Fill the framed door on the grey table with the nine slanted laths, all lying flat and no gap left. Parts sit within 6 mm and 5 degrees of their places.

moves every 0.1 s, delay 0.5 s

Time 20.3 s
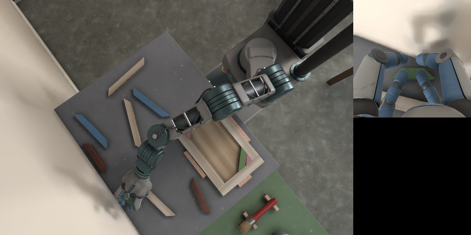C579 R454741214462562431460556572028t500476658i524500658m500523657r476500658e534676296

R496509494
R495512493
R496512495
R498509497
R499507499
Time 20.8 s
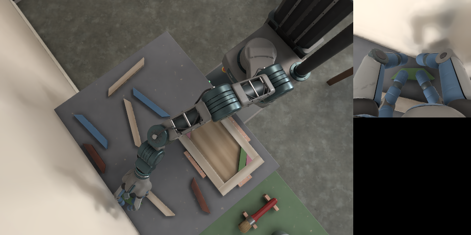C579 R454741213462562431459556572028t500476658i524500658m500523657r476500658e534676296

hold
R500502500
hold
Rm500501501
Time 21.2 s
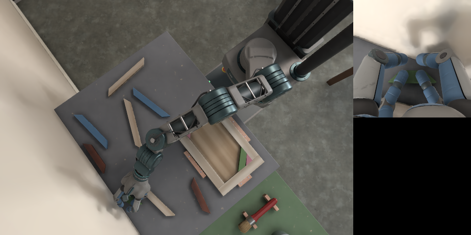C579 R452746211462562431459556572028t500476658i524500658m500523657r476500658e531680294

R500501500m500502501
Rr498500501
R498502502500501500500
R495502506
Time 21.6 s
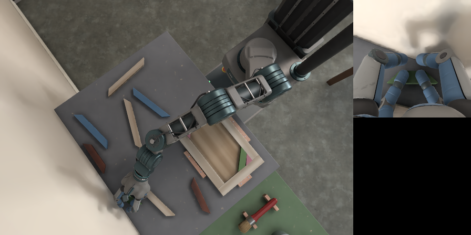C579 R452747211462561431459556572027t500476658i524500658m500522657r478500657e531681293

R491502511500503500500m500503501
R487502517500506500500r497500501
R486502522500510500500
R485502525500514499500
R487502525501517499500m500504501
R489502524501519500500r497500501
R491502523501521500500e520498494
